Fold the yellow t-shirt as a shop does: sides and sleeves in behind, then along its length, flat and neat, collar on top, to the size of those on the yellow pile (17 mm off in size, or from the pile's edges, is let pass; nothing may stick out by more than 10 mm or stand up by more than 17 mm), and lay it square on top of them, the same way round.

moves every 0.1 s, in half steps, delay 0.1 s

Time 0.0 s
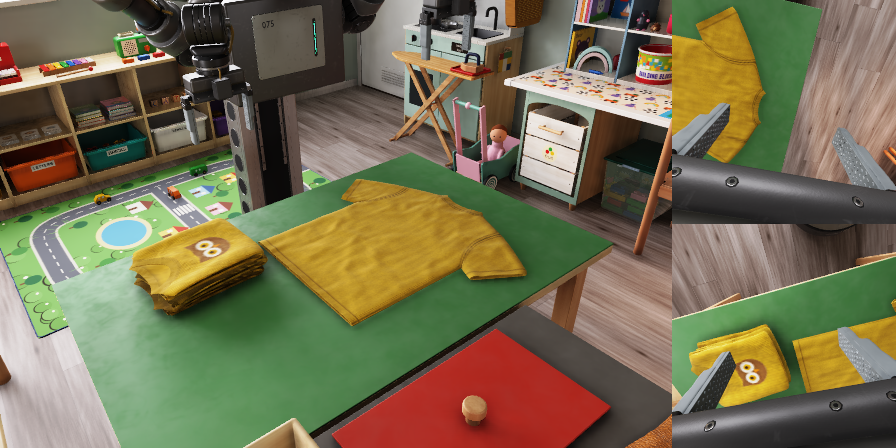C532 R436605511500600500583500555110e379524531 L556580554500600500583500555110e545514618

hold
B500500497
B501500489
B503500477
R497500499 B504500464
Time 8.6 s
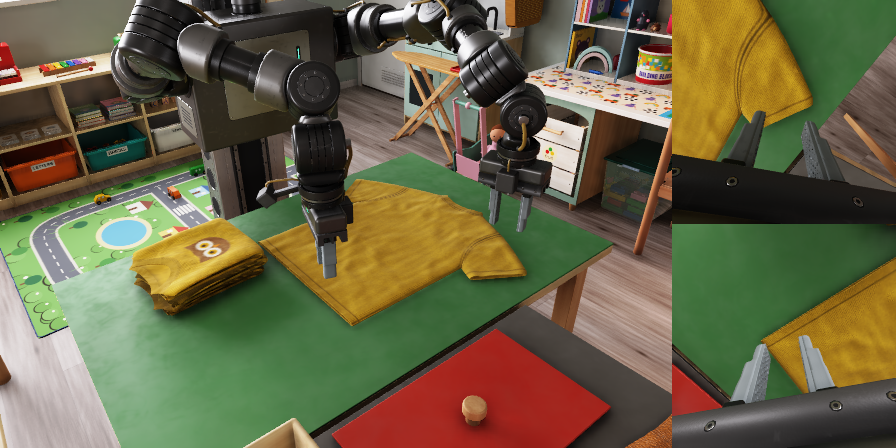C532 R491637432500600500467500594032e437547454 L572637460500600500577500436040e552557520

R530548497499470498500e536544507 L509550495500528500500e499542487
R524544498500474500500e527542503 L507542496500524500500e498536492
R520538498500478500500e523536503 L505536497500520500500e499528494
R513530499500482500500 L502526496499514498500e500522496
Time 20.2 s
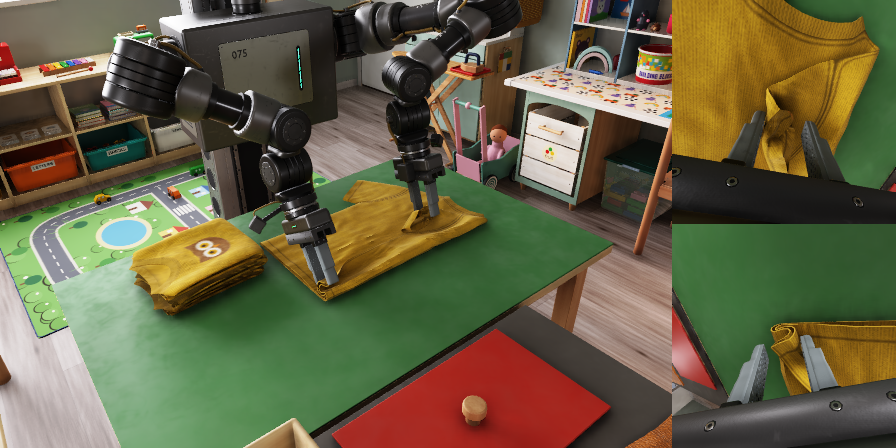C532 R488651445528587460449549571036e426555446 L541653505517596476556471422040e576553542

R493500511523500517500e503486505 L498504504520500514500
R494502513522500515500e505492504 L499504505517500513500
R491502512522500515500 L497502506515500510500
R490504515522498515500 L492500507512500509500
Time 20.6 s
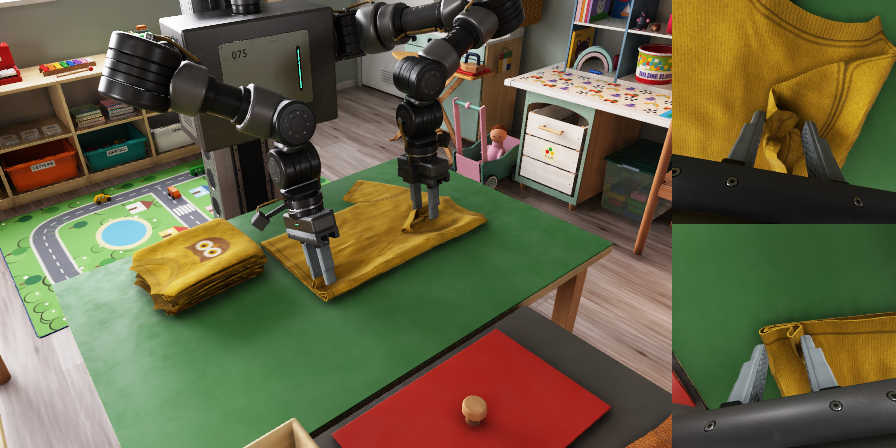C532 R486652447518595474445531577036e425553447 L541654506507599489558487419040e578554544

R487506514522500518500 L490502510511500507500
R487508517521500516500 L488502516508500507500e501498502
R487508521520500514500 L484502525507500505500e497496499
R485508522516500512500 L480502530
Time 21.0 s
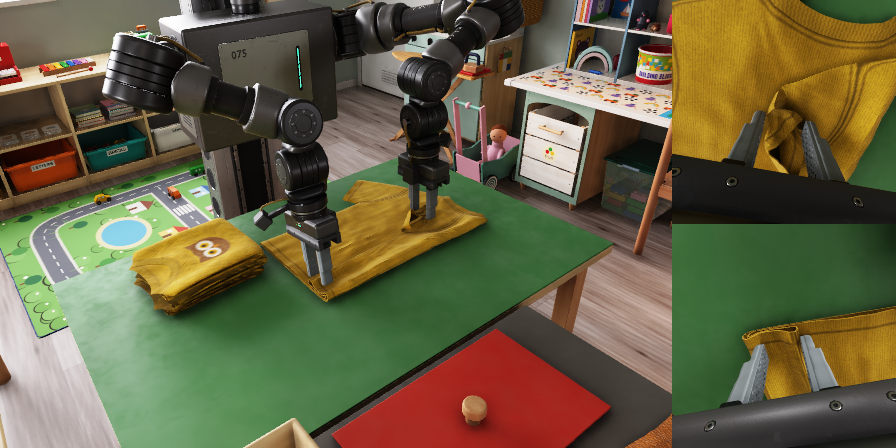C532 R484653450507599489442513581036e427554447 L539654508501600497558497419040e579555544

R482504522511500507500 L478500531503500501500
R482502522506500503500 L478500531
R483502523504500502500 L477500532
R485502522 L475500533
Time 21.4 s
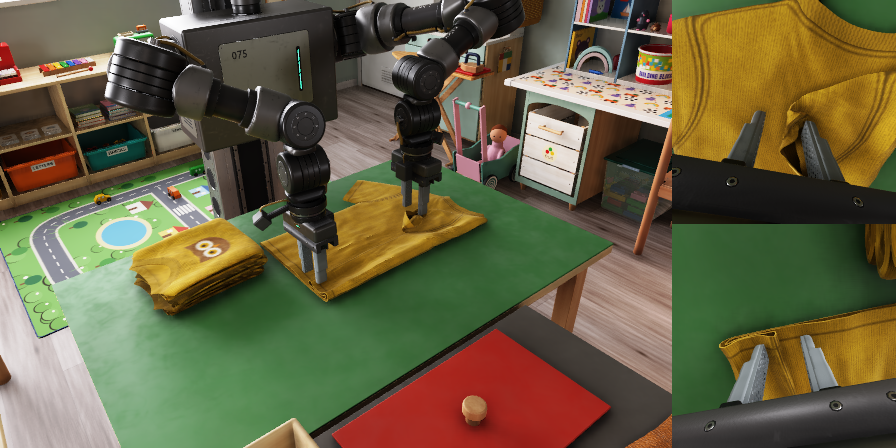C532 R481654454502600498442503581036e427555447 L535654514500600499558499419040e578554544

R485502522501500502500 L476500534
R482502522501500502500 L478500534
R484500521 L477500529
R484500521503500501500 L478498526
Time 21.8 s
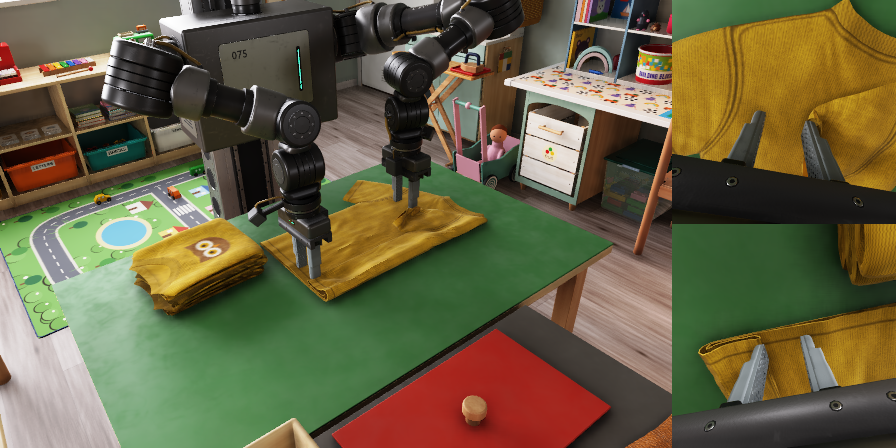C532 R478654459500600499442501581036e426555446 L531654520500600499558499419040e578554544

R486494520 L482494524
R486488520 L485486522
R487476517 L488476519e495472503
R488468516 L487468517e493464504
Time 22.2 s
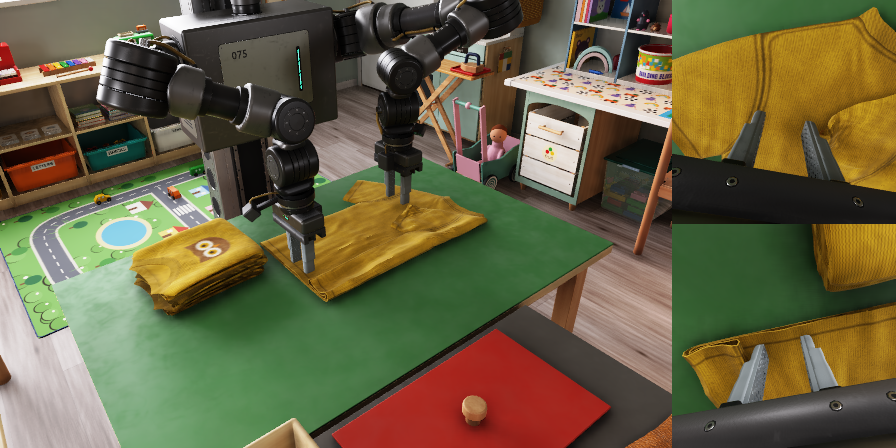C532 R475653463500600500442500581036e424555446 L527653525500600499558499419040e577554543

R490462515 L488464516e492464507
R492462514 L491464512e494464510
R493462511 L494464510
R493462511e492464509 L495462507
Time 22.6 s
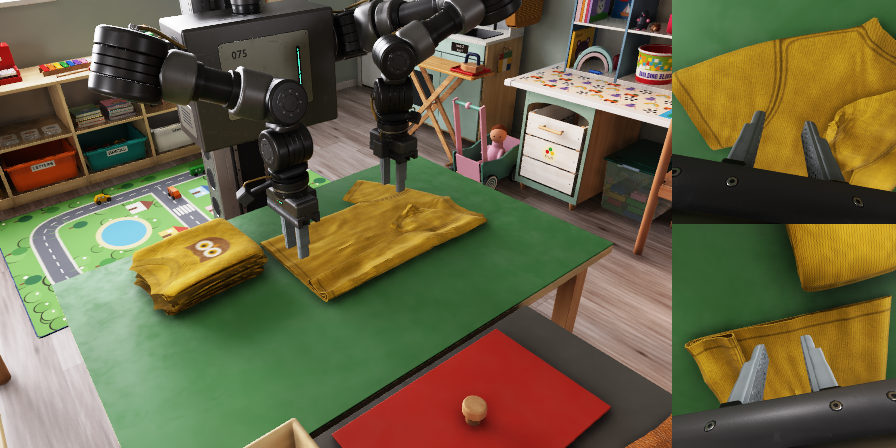C532 R473646465500600500442500581036e422550446 L525647528500600499558499419040e575547544

R493462508e492466509 L496462505
R495464507 L496464505
R498476504 L497476502
hold
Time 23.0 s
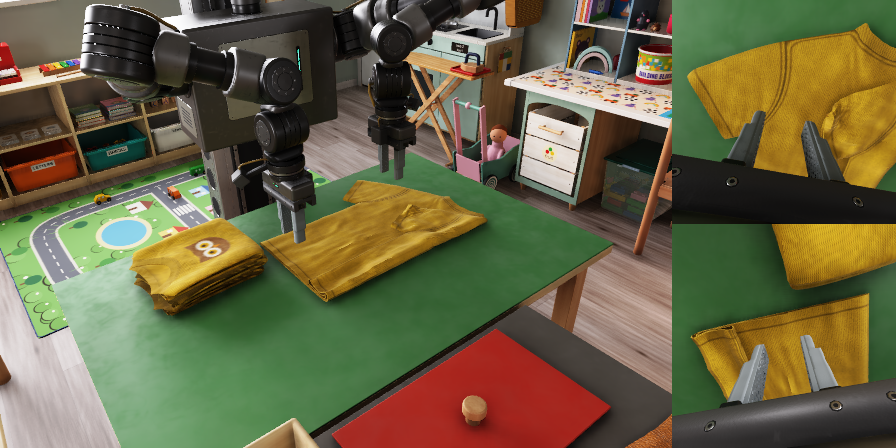C532 R472639467500600500442500581036e420544448 L524639529500600499558499419040e574540547

hold
hold
hold
L501500502 B499500500
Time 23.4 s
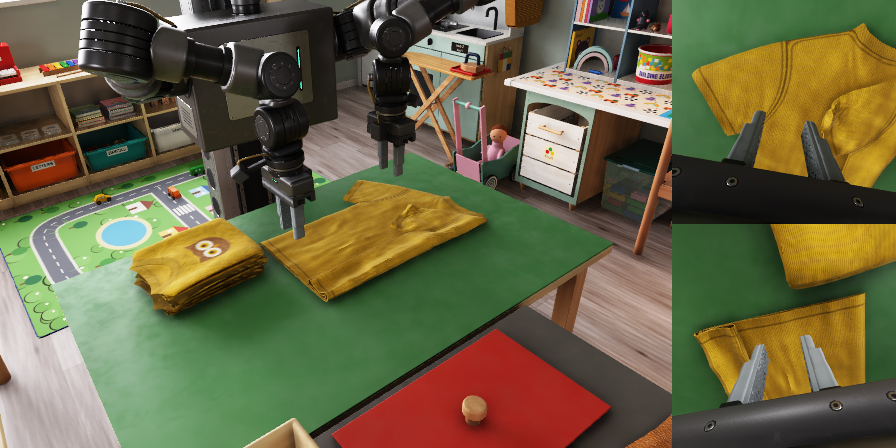C532 R472638467500600500442500581036e419543448 L524638529500600499558499419040e574539547

B490500500
B475500500
B461500499
B455500499
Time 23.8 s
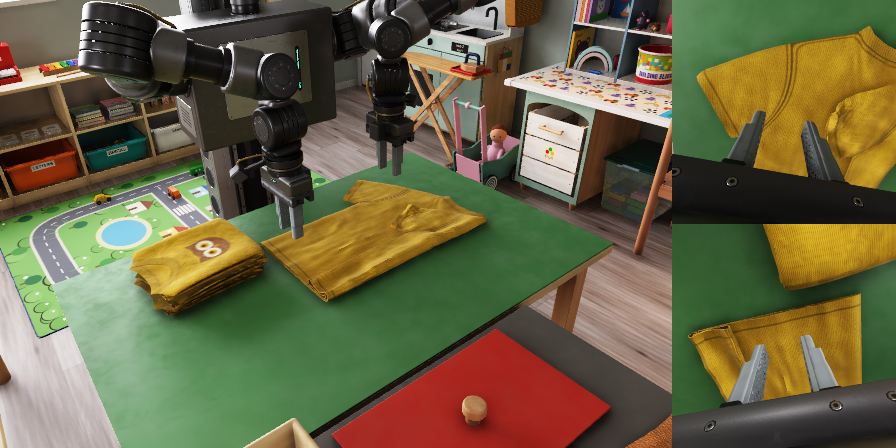C532 R470638470500600500442499581036e417543452 L522638532500600500558500419040e572539551

B460500499
B474500499
L505504493501500502500
hold
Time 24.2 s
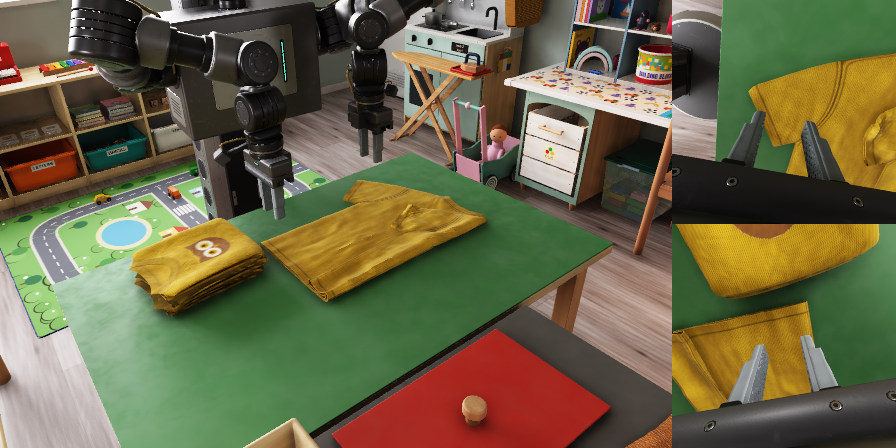C532 R461637485500600499442501581036e409543465 L513637547501600499558499419040e564539564

hold
hold
L496496505
hold
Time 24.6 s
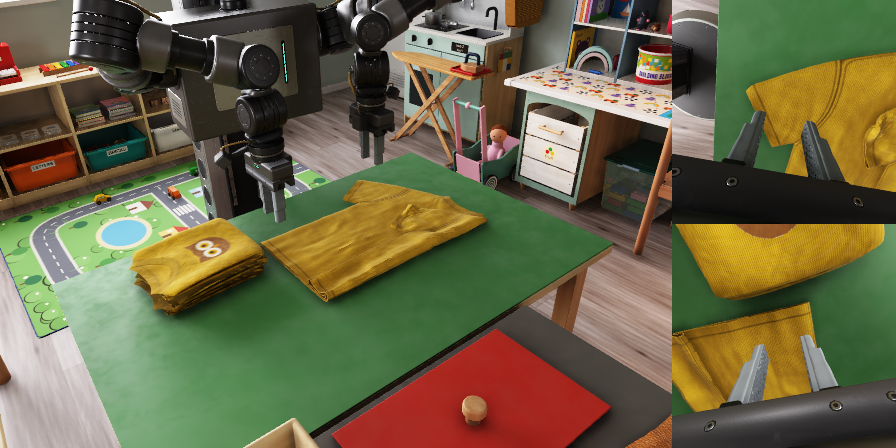C532 R461638484500600500442500581036e409543465 L514638546500600500558500419040e564539564

hold
hold
hold
hold
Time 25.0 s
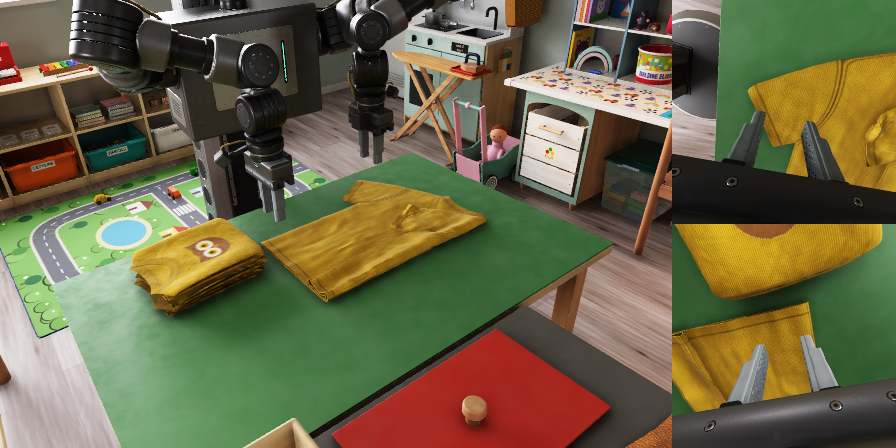C532 R461638484500600500442500581036e409543465 L513638546500600500558500419040e564539564

R497504502500500500496 L497506502500500500492
R493510504 L497512502
R490518506 L493520504
R488524507 L490526506e480496477
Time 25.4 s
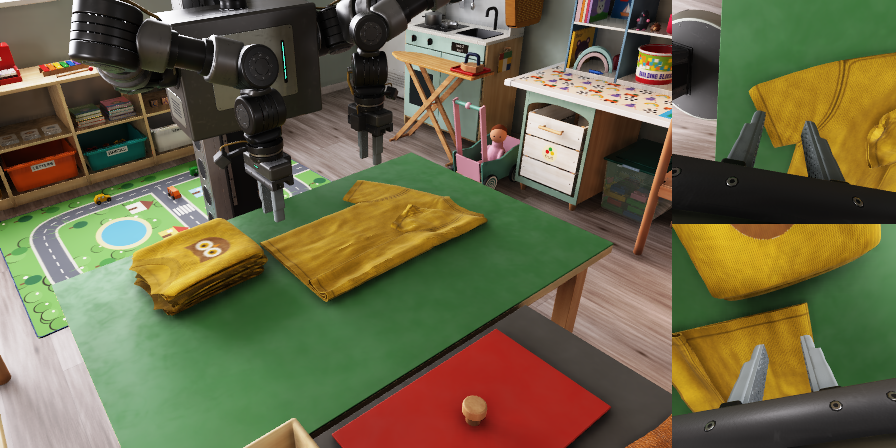C532 R461639485500600500442500581033e409543465 L513639547500600500558500418037e564540564

R491530508 L486530508e463476471
R492532507 L488530507e453464470
R492532507 L490528506e454476471
R494530506 L490528506e461486472
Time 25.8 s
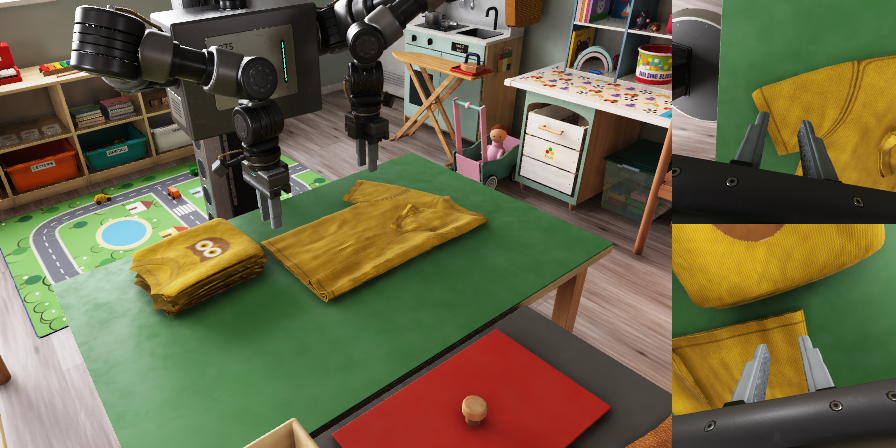C532 R459644486500600500442500581032e409547464 L511645548500600500558500419032e558537558

R496530505 L488530507e466500469
R498530504 L488530507e473510469
R498526504 L490524506e482516476
R498520501 L493516504e492516486
